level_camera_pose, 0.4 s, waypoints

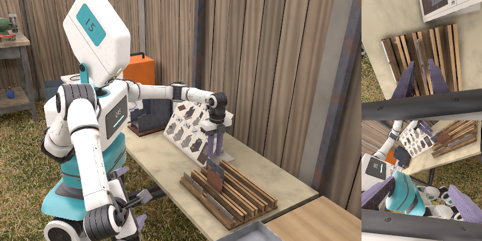R -120 604 776, 11 42 90, 37 83 -43, 128. L 164 810 1332, 0 100 1, 88 0 48, 30. Base. Camera 951, 1 44 90, 100 -2 0
R470651444511542590537583457128 L541702583500600501588500548030 B500500500

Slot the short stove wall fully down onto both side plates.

L543702580500600500585500553030
